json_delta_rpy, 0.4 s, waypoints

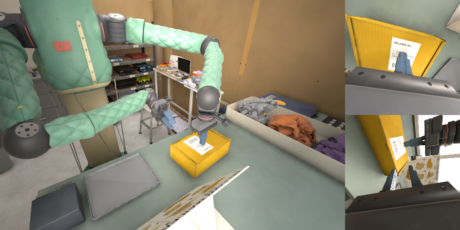R 572 273 133, 92 10 -37, 37 4 93, 33. L 721 335 104, 0 0 -100, 11 -99 0, 0. Base. Camera 1095 -71 560, -71 47 -51, 55 83 0

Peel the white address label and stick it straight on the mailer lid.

{"right": {"position": {"x": -18.9, "y": -58.5, "z": 24.2}, "rotation": {"roll": -1.0, "pitch": 8.1, "yaw": -0.2}, "grip": 0.36}, "left": {"position": {"x": -21.8, "y": -2.9, "z": -15.1}, "rotation": {"roll": 0.0, "pitch": 0.1, "yaw": 0.0}}}
